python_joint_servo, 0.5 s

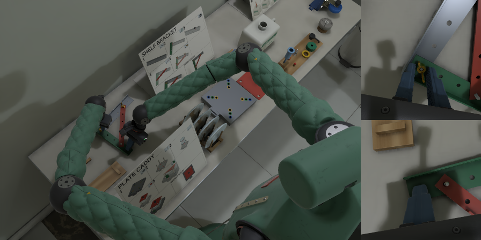R joints 67 27 -106 88 87 -40 141, 716 42 21, -5 47 -88, 99 11 0, 0. L joints 74 20 -109 69 83 -62 168, 875 71 37, 0 0 -100, -91 -43 0, 19. Torso joints 896. Base. Camera 202 462 1649, 24 -38 -89, -72 -69 10
right.servo_j([1.173, 0.472, -1.854, 1.538, 1.521, -0.696, 2.459])
right.gripper.move(0.000)
left.servo_j([1.294, 0.355, -1.901, 1.200, 1.457, -1.077, 2.929])
left.gripper.move(0.019)
torso.move(0.896)
base.move(0.000, 0.000, 0.000)

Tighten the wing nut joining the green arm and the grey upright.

right.servo_j([1.172, 0.471, -1.855, 1.536, 1.521, -0.696, 2.458])
left.servo_j([1.297, 0.354, -1.909, 1.199, 1.463, -1.073, 2.826])
left.gripper.move(0.000)
